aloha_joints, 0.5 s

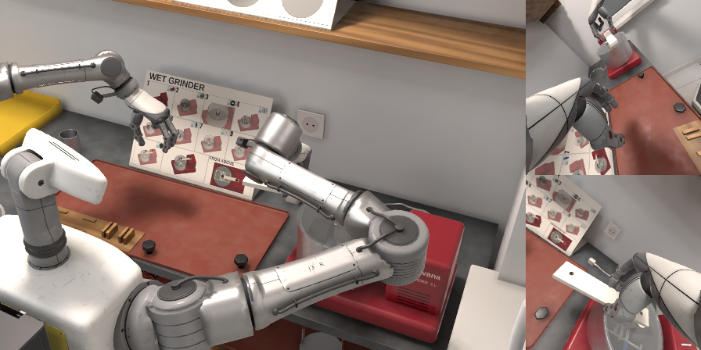R joints 81 67 -64 127 65 -83 76, 624 -176 269, 0 0 -100, 100 6 0, 31, tips 14 25 134, 26 71 135, 7 72 135, -11 46 60. L joints 92 71 -80 97 128 -59 -40, 656 230 238, 0 -1 -100, -22 98 -1, 54, tips 13 -16 134, 26 -85 136, 7 -86 136, -11 -44 71. Torso joints 710. Base. Camera -503 -682 1197, 72 37 -59, 46 -89 1
[1.600, 1.236, -1.398, 1.686, 2.226, -1.022, -0.691, 0.52, 0.013, -0.016, 0.134, 0.026, -0.085, 0.136, 0.007, -0.086, 0.136, -0.011, -0.044, 0.071, 1.412, 1.162, -1.110, 2.215, 1.130, -1.441, 1.326, 0.30, 0.014, 0.025, 0.134, 0.026, 0.071, 0.135, 0.007, 0.072, 0.135, -0.011, 0.046, 0.060, 0.710, 0.000, 0.000, 0.000]

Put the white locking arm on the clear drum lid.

[1.601, 1.235, -1.398, 1.685, 2.226, -1.023, -0.692, 0.52, 0.013, -0.015, 0.134, 0.026, -0.086, 0.136, 0.007, -0.086, 0.136, -0.011, -0.044, 0.071, 1.308, 1.426, -1.073, 2.082, 1.245, -1.222, 0.989, 0.16, 0.015, 0.046, 0.129, 0.025, 0.061, 0.132, 0.007, 0.062, 0.131, -0.011, 0.046, 0.060, 0.710, 0.000, 0.000, 0.001]
